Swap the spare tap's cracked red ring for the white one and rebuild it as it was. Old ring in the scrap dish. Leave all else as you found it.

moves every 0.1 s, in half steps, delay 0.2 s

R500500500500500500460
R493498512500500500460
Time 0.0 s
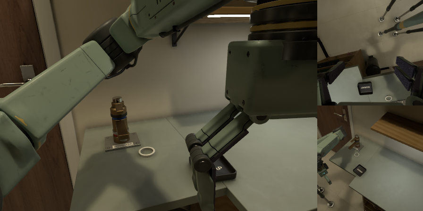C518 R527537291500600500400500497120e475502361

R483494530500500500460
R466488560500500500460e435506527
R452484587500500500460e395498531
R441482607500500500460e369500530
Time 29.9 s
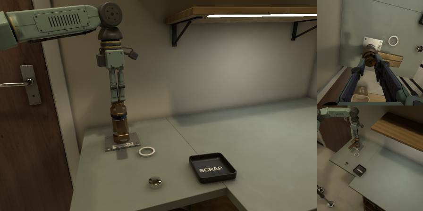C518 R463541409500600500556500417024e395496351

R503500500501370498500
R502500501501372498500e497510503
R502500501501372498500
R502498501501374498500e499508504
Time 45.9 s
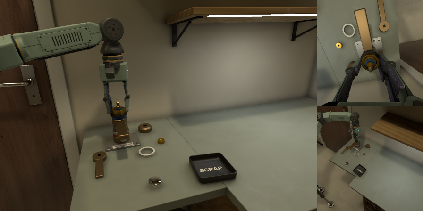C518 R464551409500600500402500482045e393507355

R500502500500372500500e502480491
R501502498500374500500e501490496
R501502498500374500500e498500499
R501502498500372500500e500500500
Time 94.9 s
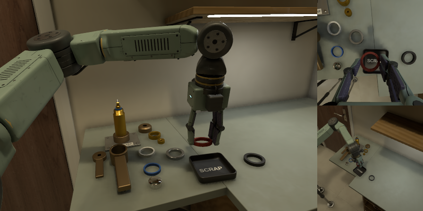C518 R529563365497599514599501517050e441505369

R504512498
R500504500
hold
hold
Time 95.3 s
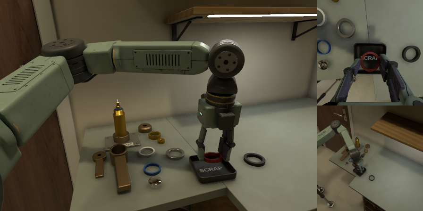C518 R533570362497599514599500517050e446509370

hold
R499514502
R497528503
R499538502
R500534500
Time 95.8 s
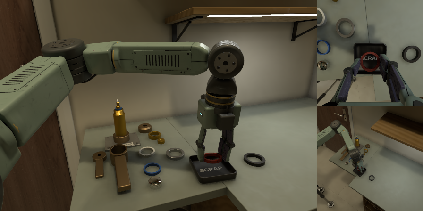C518 R533571362498599514599500517050e446509371

R500524500
R500512500500500500510
R500506500500500500505
R500504500
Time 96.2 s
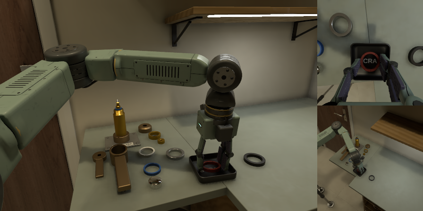C518 R533578362497599514599500517050e446512371

hold
hold
hold
R500476500
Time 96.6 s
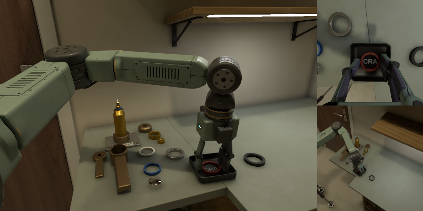C518 R533579362497599514599500517056e446512371

R496452502
R477438512498502499500e471482494
R453442526496506499507
R419460545493508499500
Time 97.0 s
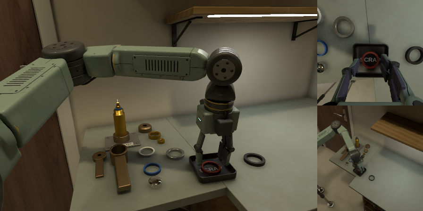C518 R532572363498599514599500517056e445510371

R394476561490510500500
R380498568487510500500
R376512570487510500500
R380526565490510500500
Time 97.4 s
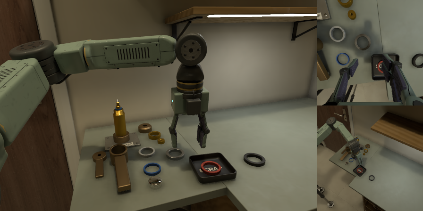C518 R515565372500600509599499511063e428510370

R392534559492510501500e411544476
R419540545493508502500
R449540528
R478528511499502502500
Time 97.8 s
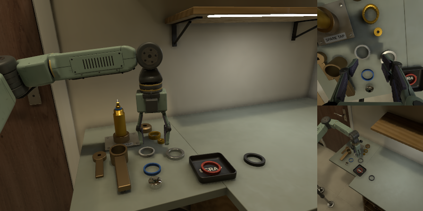C518 R492570385501600501600499504063e405517365

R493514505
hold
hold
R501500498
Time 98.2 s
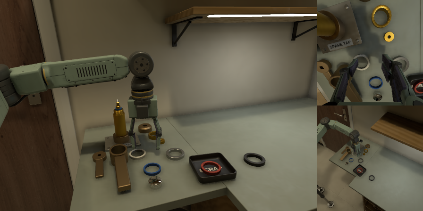C518 R487575388500600500600500502063e400521363

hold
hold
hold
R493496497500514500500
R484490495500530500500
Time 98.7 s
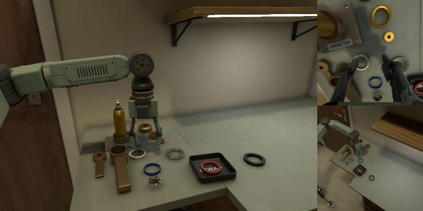C518 R487575388500600500600500502063e401521364

R473486489500552500500
R467488486500566500500
R472500487500560500500
R482512493500542500500
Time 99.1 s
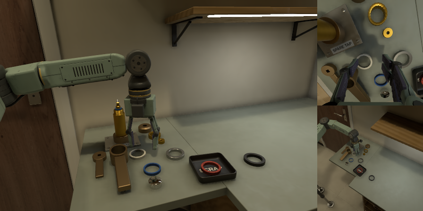C518 R485574387500600500598500483063e398521362

R494514498500522500500
R498508499
R500502500
R500502500
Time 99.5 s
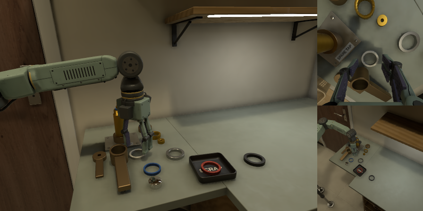C518 R480575385500600500588500452063e394524360

hold
hold
hold
R499508502
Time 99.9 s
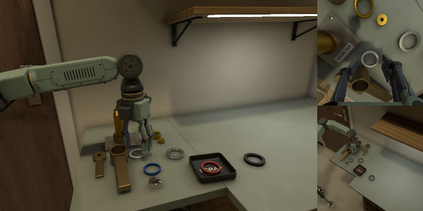C518 R480575385500600500588500452063e394524360

R499518502
R499524502
R500522500500500500494
R500516500
R502508501
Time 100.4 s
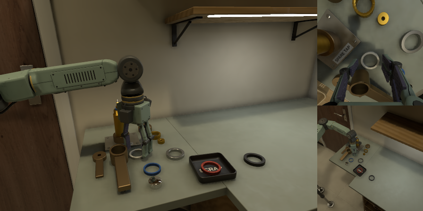C518 R480578385500600500588500452063e394525360

R502504501
hold
hold
R498500499500500500490
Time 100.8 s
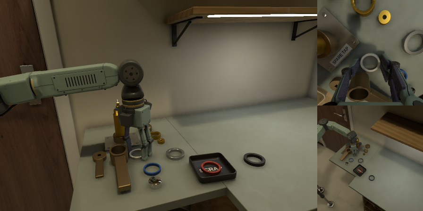C518 R480580385500600500588500452057e394526360

hold
hold
hold
hold
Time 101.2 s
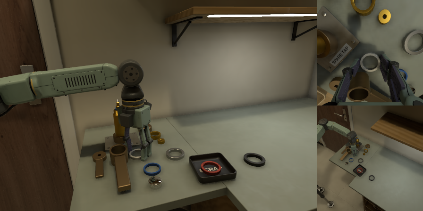C518 R480581385500600500588500452052e393527360

R502500501500500500494
hold
R500500500
hold
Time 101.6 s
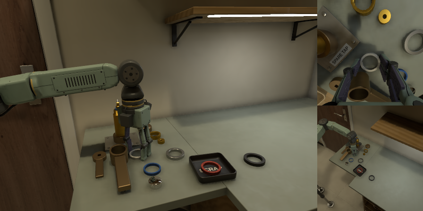C518 R480581385500600500588500452051e393527360

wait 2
R500480500500498500500
R499454502500492500500
R496420505500476500500e507462498
R492396509499462502500
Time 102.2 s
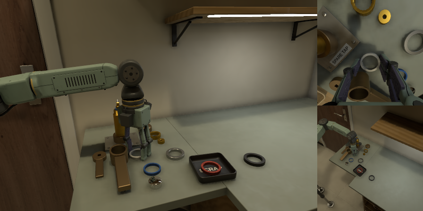C518 R480579385500600500588500452051e393526360

R488382518499452502500e507410482
R480378530500448500500e506394471
R469384544500446500500
R459396557500446500500
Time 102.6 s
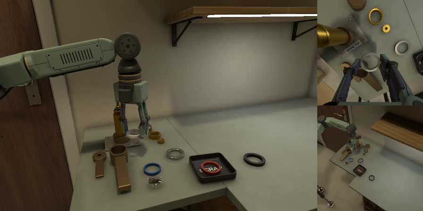C518 R479560387500600500596500474051e395514359

R446420572500448500500
R441446579500452500500
R450480568500466500500
R467506548502480501500
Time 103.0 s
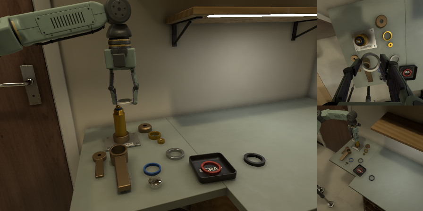C518 R471538398500600500599500511051e396500353

R484514523
hold
hold
hold
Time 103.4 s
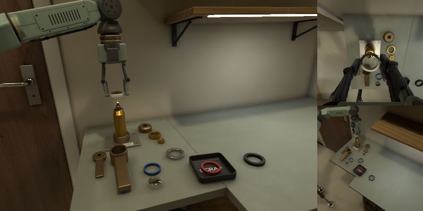C518 R464537409500600500596500528051e396499353

R500522503
R500544503
R499564502
R500570500
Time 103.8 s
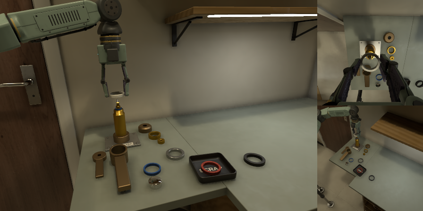C518 R463538409500600500596500528051e396499353

R500570500
R501560498503500500500
R501548498515500504500
R501540496526500509500
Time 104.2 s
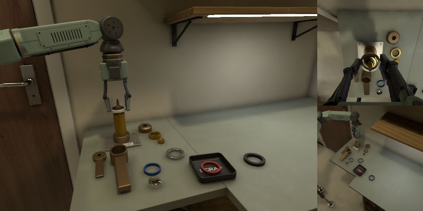C518 R463552409500600500596500528051e393505354

R501534496532500511500e480498484
R501534496532500508500
R503536497526500506500
R501538498517500504500
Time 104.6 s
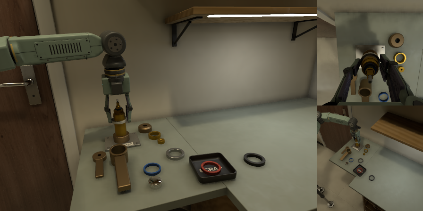C518 R464561408495599516596501528051e389506352

R501540498509500502500
R501536498
R500526500500500500500
R500512500500500500510
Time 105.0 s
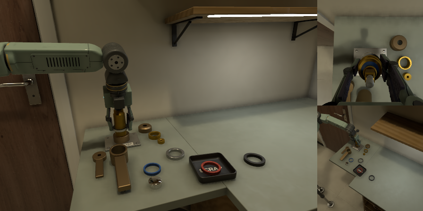C518 R464568408491595530596500528051e387507351

R500504500500500500504
hold
R500500500
hold
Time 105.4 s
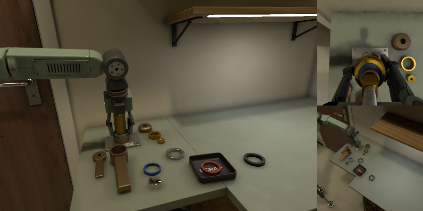C518 R464572408491595530596500528056e387509351

hold
hold
hold
hold
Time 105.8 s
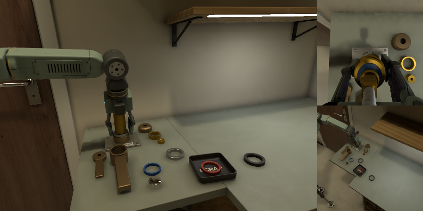C518 R464572408491595530596500528055e387509351

R501478496500500500508
R507458488497500500500
R527444457491500498500
R550450429485500496506
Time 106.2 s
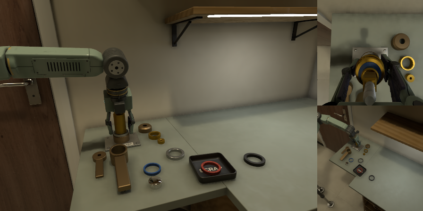C518 R464569407491595530596500528059e387508351

R577470415482500493500
R596496421479500494500
R613518440478500495500
R626530456478500495500
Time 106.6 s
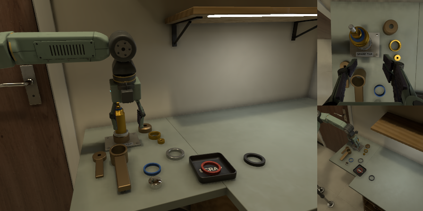C518 R475561394495598520596499528068e391503352

R628542470478500492500
R617548477481500492500
R587548485487500494500
R553542492493500497500
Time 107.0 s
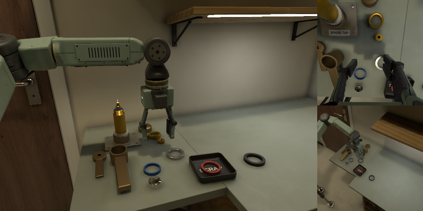C518 R500568385498600505596500528068e410505363

R525528497
R508514499
hold
hold
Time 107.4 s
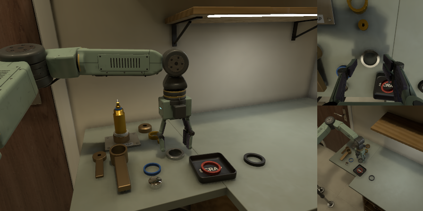C518 R510575383500600500596500528068e421511369

hold
R500510500e497512503
R500518500
R500524500
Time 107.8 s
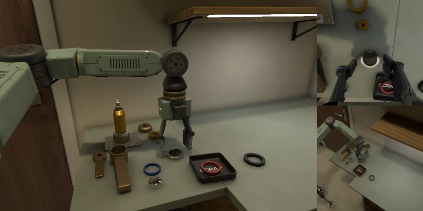C518 R510575383500600500596500528068e421511369

R500522500500500500494
R500516500
R500508500
R500504500
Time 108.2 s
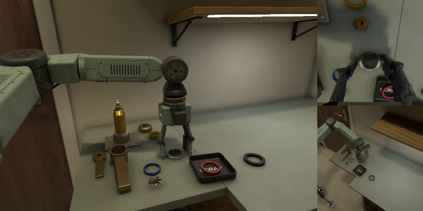C518 R510580383500600500596500528064e421514369

hold
hold
R500500500500500500489
hold
hold
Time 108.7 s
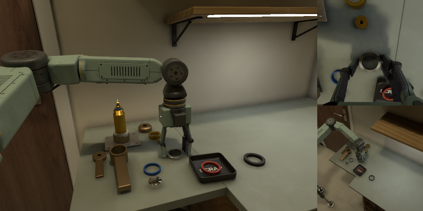C518 R510581383500600500596500528062e421514370

hold
hold
hold
R499500502500500500494
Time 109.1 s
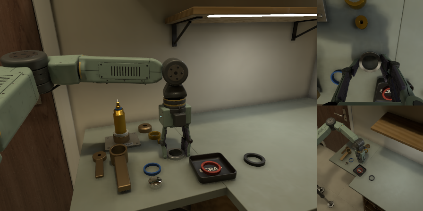C518 R510581383500600500596500528056e421514370

hold
hold
hold
R498478499
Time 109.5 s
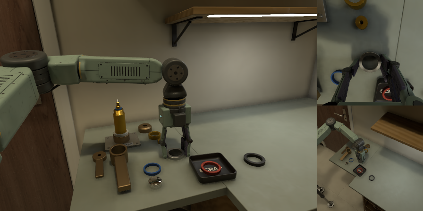C518 R510581383500600500596500528055e421514370

R495452503
R481420510
R464402519
R444394531
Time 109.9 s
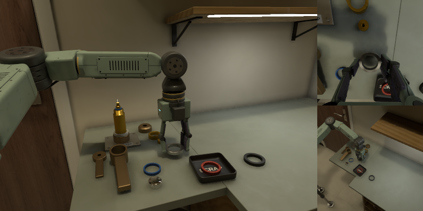C518 R509574384500600500596500528055e420512369

R430400538
R417408546
R410418548e452478471
R403428553e453484472
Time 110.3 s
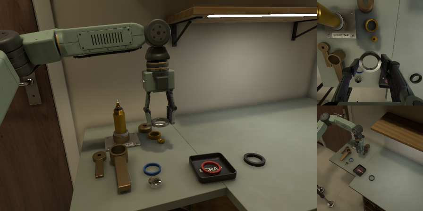C518 R497554390501600500596499528055e413504364

R402438554e456492475
R398448556
R404464551
R427486539
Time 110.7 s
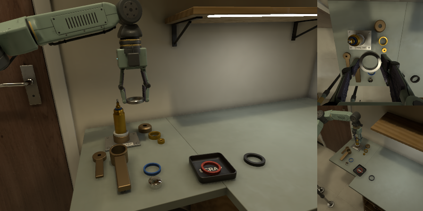C518 R477539401501600500596499528055e402500358

R454506525
R479510514
R492506506
hold
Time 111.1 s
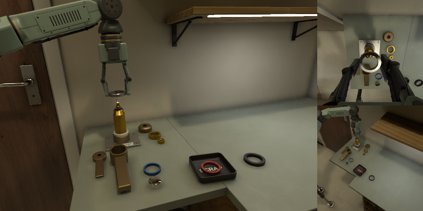C518 R464537408500600500596500528055e396501354

hold
R501518498
R501538498
R501556498
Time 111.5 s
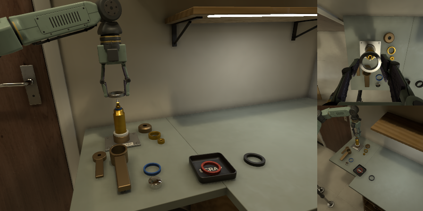C518 R463537409500600500596500528055e396501354

R500564500
R498566499
R500560500
R501550498509502502500
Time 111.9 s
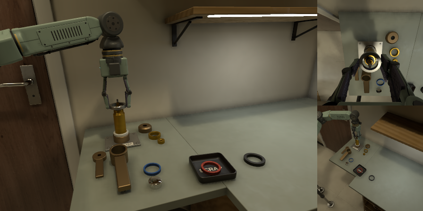C518 R463549409500600500596500528055e394506355

R501538498519502505500
R501532496526500509500
R501530496529498508500
R501532496531500510500
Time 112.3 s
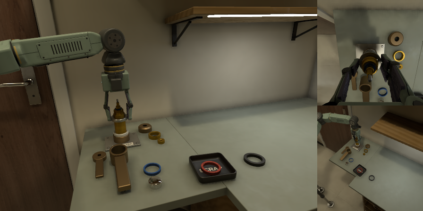C518 R464559408498600508596500527056e391509354

R500536497528500507500
R501536498
R500536500504500501500
R500526500
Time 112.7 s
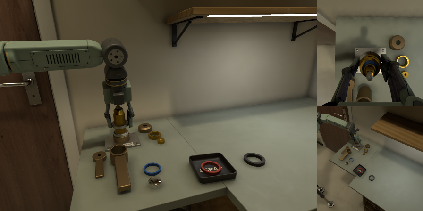C518 R464565408492595529596500528056e388508351

R500510500502500501510
R500502500500500500504
hold
hold
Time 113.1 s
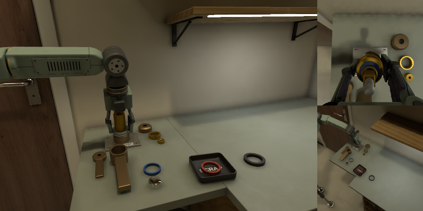C518 R464570408491595530596500528058e387509352

hold
hold
R500478500500500500508
R498450499
R499412494498500499500e503470490
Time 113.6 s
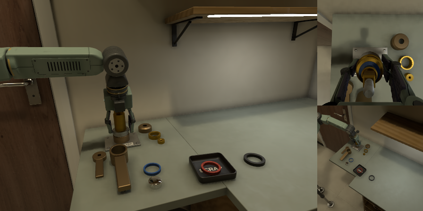C518 R464570408491595529596500528060e387509352

R503384487496500499479
R506374471494500498500
R509378454493500499500
R512402428491498498500
